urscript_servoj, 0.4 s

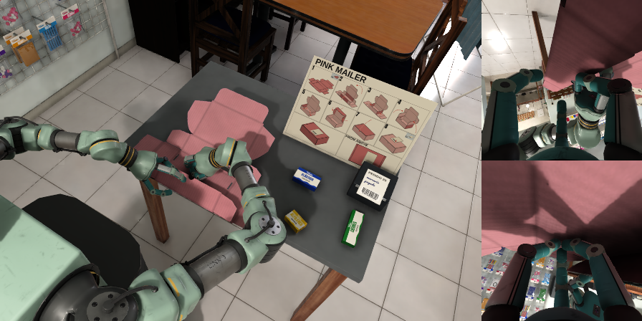R joints 67 23 -81 74 -98 65 30, 559 11 819, 0 64 -77, -99 11 9, 4, tips 0 -11 147, 8 4 145, -10 6 147. L joints 49 39 -69 120 -147 57 100, 469 9 854, 37 -68 -63, 81 57 -15, 61, tips 0 33 144, 36 -21 146, -36 -21 146. Torso joints 343. Base. Camera 30 -412 1753, 55 26 -80, 51 -86 7
servoj([1.1771, 0.4082, -1.4127, 1.2985, -1.7093, 1.1352, 0.5229]) # right
rq_move(247) # right
set_thumb([0.000, -0.011, 0.147]) # right
set_index([0.008, 0.004, 0.145]) # right
set_middle([-0.010, 0.006, 0.147]) # right
servoj([0.8572, 0.6840, -1.2103, 2.0893, -2.5578, 0.9938, 1.7496]) # left
rq_move(145) # left
set_thumb([0.000, 0.033, 0.144]) # left
set_index([0.036, -0.021, 0.146]) # left
set_middle([-0.036, -0.021, 0.146]) # left
set_torso([0.343])
set_base([0.000, 0.000, 0.0000])

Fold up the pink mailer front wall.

servoj([1.1591, 0.4044, -1.4221, 1.2867, -1.7167, 1.1282, 0.5181]) # right
rq_move(188) # right
set_thumb([0.000, -0.010, 0.147]) # right
set_index([0.056, 0.014, 0.152]) # right
set_middle([-0.009, 0.006, 0.146]) # right
servoj([0.8893, 0.8302, -1.1747, 2.3005, -2.5163, 1.0606, 1.8161]) # left
rq_move(123) # left
set_thumb([0.000, 0.052, 0.147]) # left
set_index([0.036, -0.021, 0.147]) # left
set_torso([0.342])
set_base([0.000, 0.000, -0.0002])
